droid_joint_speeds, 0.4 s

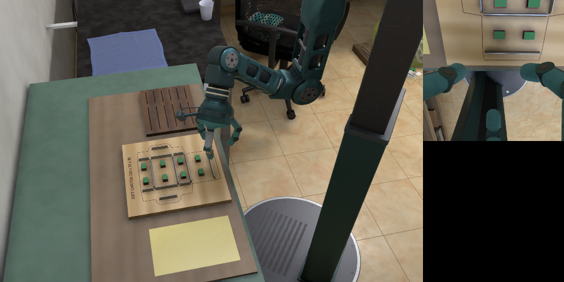R joints -43 -4 131 33 -100 137, 245 233 155, 0 0 -100, 17 -99 0, 68, tips 0 -43 152, 37 21 152, -37 21 152. Torso joints 766. Base. Camera -134 980 1016, 33 -62 -71, -89 -46 0

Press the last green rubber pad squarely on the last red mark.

done
